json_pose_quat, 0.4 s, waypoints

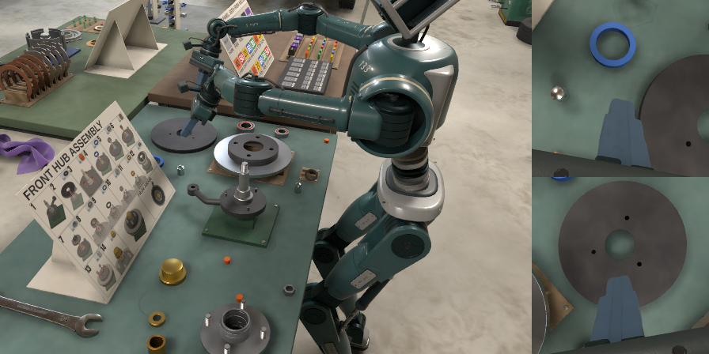R 639 -197 150, 20 35 -91, 85 -53 -2, 0. L 613 -8 101, 49 18 -85, 32 -95 -2, 0. Base. Camera 126 1195 845, 15 -81 -57, -97 -23 6
{"right": {"position": [0.639, -0.197, 0.150], "rotation": [0.107, -0.858, -0.470, -0.177], "gripper": 0.000}, "left": {"position": [0.613, -0.008, 0.101], "rotation": [0.052, -0.951, -0.154, -0.264], "gripper": 0.000}, "base": [0.000, 0.000, 0.000]}

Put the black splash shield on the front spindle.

{"right": {"position": [0.702, -0.252, 0.097], "rotation": [0.059, -0.943, -0.202, -0.259]}, "left": {"position": [0.622, -0.020, 0.074], "rotation": [0.052, -0.949, -0.160, -0.267]}}
